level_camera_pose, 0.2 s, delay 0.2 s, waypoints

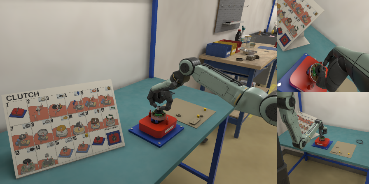R 112 466 895, 1 100 0, -75 1 67, 12, tips 22 34 129, 23 79 131, 8 52 89, -13 49 79. Base. Camera 587, 1 39 92, 100 -3 0
R528616474501600500425501567012t500500500i500500500m500500500r500500500 B500500500

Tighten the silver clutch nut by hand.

R527616474500600500403500523012t500499499i501501499
